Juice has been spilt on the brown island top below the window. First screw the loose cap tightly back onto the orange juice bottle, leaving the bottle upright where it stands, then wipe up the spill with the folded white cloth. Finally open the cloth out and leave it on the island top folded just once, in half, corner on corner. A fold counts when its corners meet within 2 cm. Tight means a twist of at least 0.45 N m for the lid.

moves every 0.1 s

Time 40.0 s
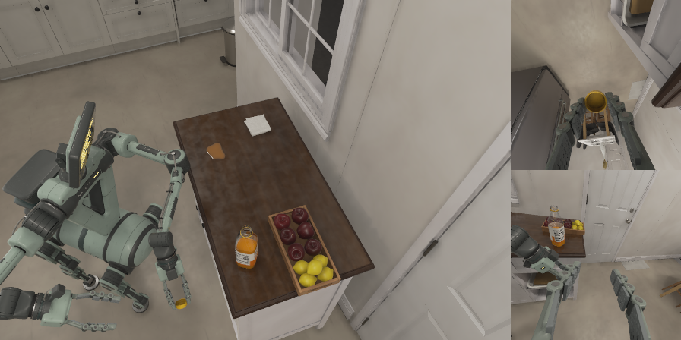C553 R406764327588547505505500400060e287790330 L441825357520581445592505540039e430784473

R510505526511501504500 L518458545489499502500e522490560
R518510549520502508500 L518459548489499502500e517491561
R522511559524503510500 L518460549490499502500
R523509560525502510504 L518460549489499502500
R523507559525502510500 L519461549489499502500
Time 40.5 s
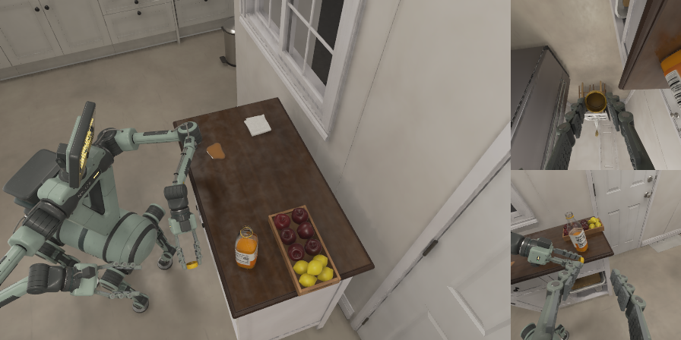C553 R417769354580555521498539408060e295781330 L451801384519567429590516540039e439781507

R525505560526502510500e523474503 L519462550489499502500e500503556
R526501560525502509500e525472505 L519463551489499502500
R527497559525502509497e529474506 L519463551489498502500
R529495557525502509500e533475507 L519465552489499502500
R531493555525502509500 L520465552489499502500
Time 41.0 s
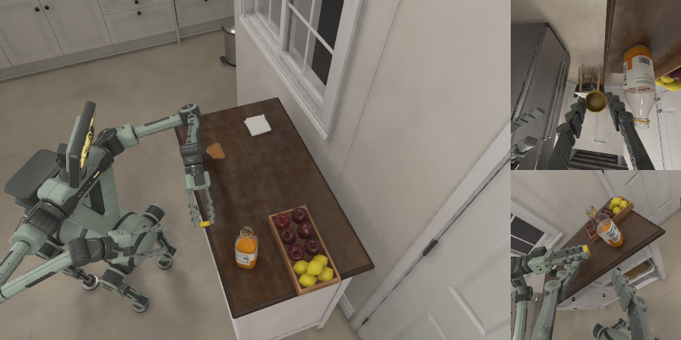C553 R432768386572554544483575436061e311766333 L461780412520551416589528537039e436785537

R532490555525502509500 L520466554489499502500
R533488554525502509500 L520469554489499502500
R535485552525502509500 L520469555489499501500
R538483550525503508500e543486518 L520470555489499501500e482509534
R540481547524503508500 L520471556489498502500
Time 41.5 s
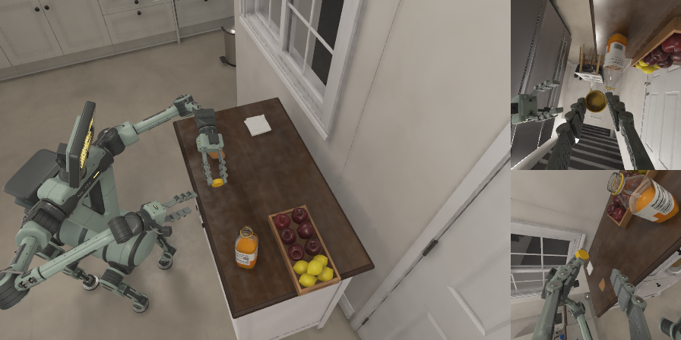C553 R452761415565541564465591477061e334757340 L472762443521533408587537533039e428791559

R541479544524502508504 L520473553490498502500
R540483540521502507500 L512485532494499501500
R538490535516502505500 L505496509
R535499531509502502500 L501500499500500500500
R530506527504501500503
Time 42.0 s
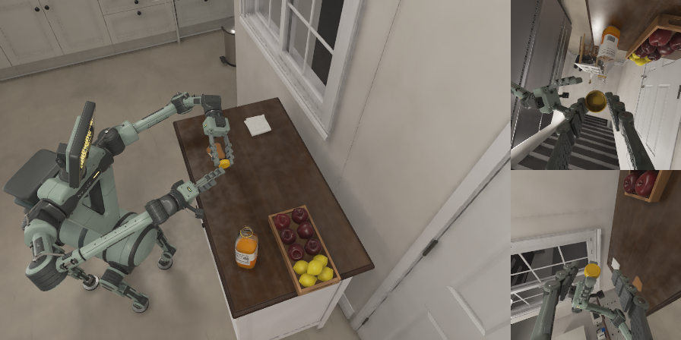C553 R472757436563529572455589504065e358756353 L476757454522526406586541531039e423794566

R518506516501501499497
R507502504
hold
hold
hold
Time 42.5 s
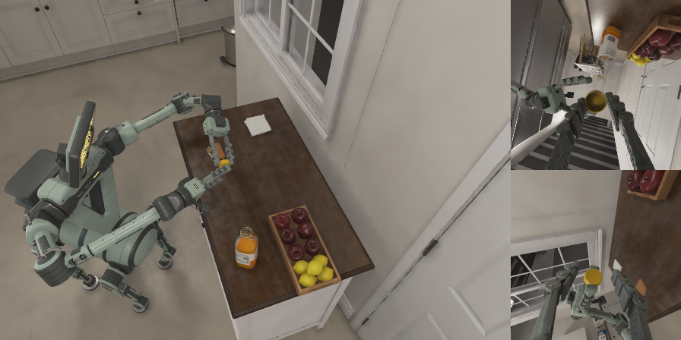C553 R476758439564528572455589505062e362756356 L476757454522526406586541531039e423794565

hold
hold
hold
R501500507
R503501514500500500495
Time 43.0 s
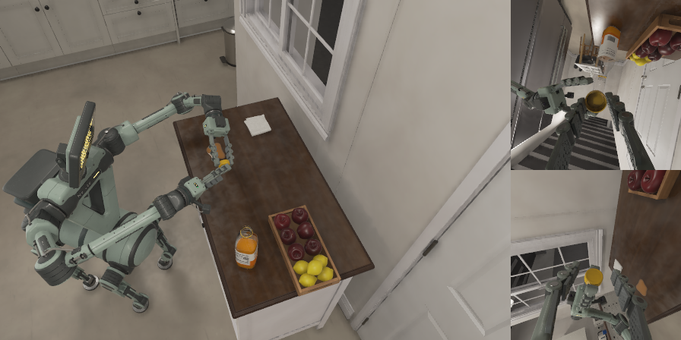C553 R476758441564528572456589505062e363756356 L476757454521526406586541531039e424794565

R503502516
R501501512501500500492
R499499510
R499499509
hold
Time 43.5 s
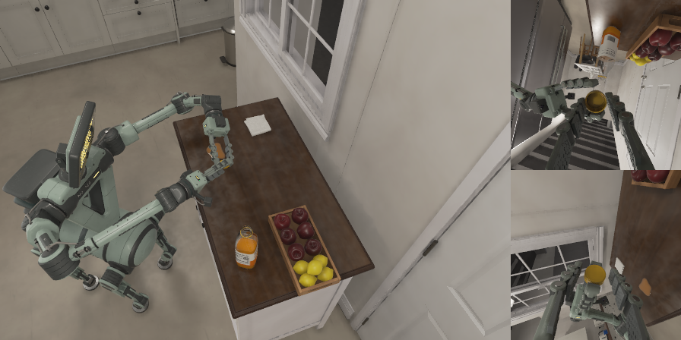C553 R476758447564527572455589505054e365754360 L476757454521526406586541531039e424794565

hold
hold
R500500500500500500472
hold
hold
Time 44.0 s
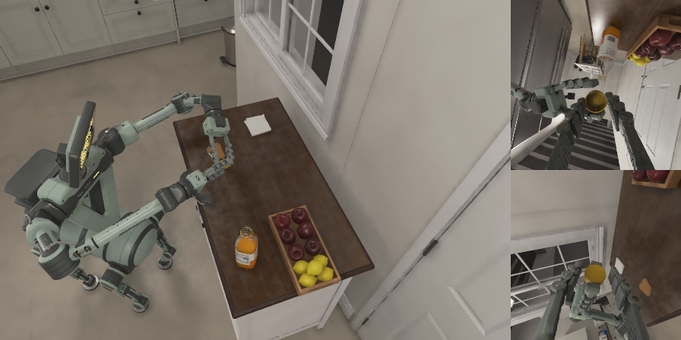C553 R476758447564527572456589505049e365754360 L476757454521526406586541531039e424794565

hold
hold
hold
hold
hold
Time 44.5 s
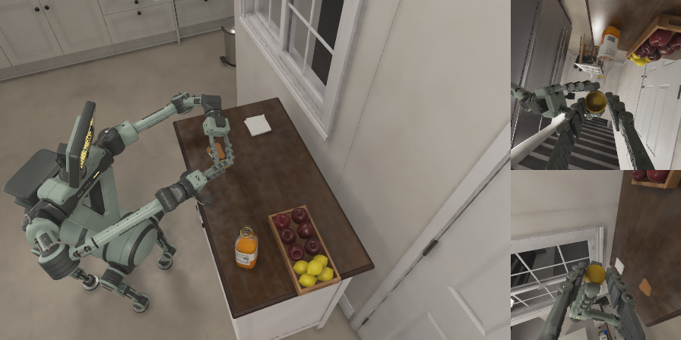C553 R476758447564527572456589506039e365754360 L476757454521526406586541531039e424794565

L500500500500500500523
hold
hold
hold
hold
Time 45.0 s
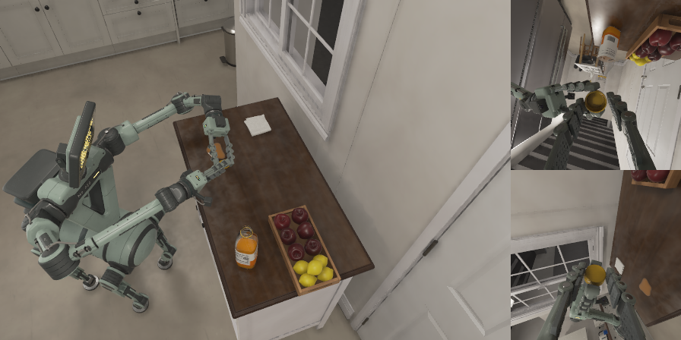C553 R476758447564527572455589505039e365754360 L476757454522526406586541531050e423794565

hold
hold
hold
R498499493499500500500 L499498505500500500505
R493497480498499499500 L496496515
